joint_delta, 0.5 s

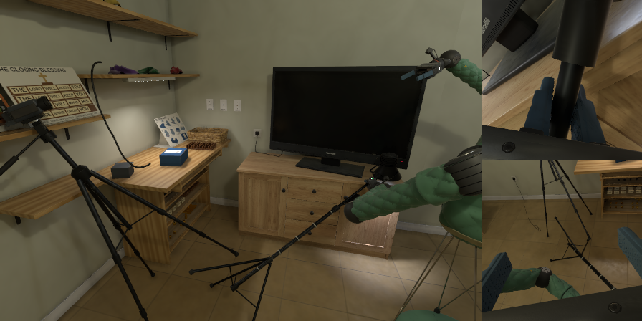R joints 142 72 -93 128 -54 51 8, 508 -205 1440, 46 77 -44, 86 -52 0, 110. L joints 49 -3 -86 79 -30 -50 24, 753 -430 708, 83 -52 -19, -40 -34 -85, 18. Torso joints 599. Base. Camera -119 1320 1458, 77 -55 -32, -58 -81 0

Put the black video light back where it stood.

R500500500501500500501500 L497494496489502499492483 B500500500
